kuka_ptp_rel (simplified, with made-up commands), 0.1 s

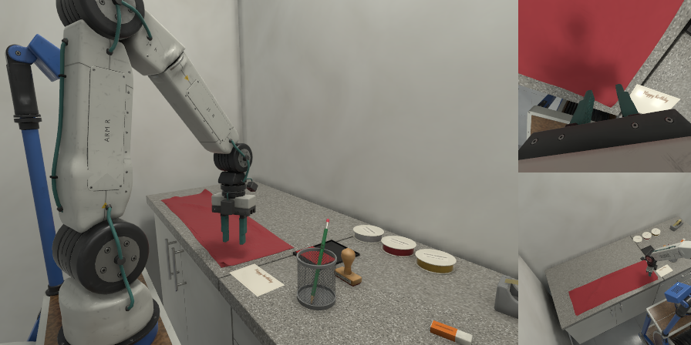R joints -21 2 138 -2 44 -15, 560 85 53, -6 -5 -100, 61 -79 0, 40. Camera 222 -655 402, 49 85 -20, 86 -50 -3

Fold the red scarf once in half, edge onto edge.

PTP_REL {A1 -0.37, A2 1.50, A3 -0.47, A4 -1.16, A5 1.68, A6 -0.03}
GRIP(0.0)
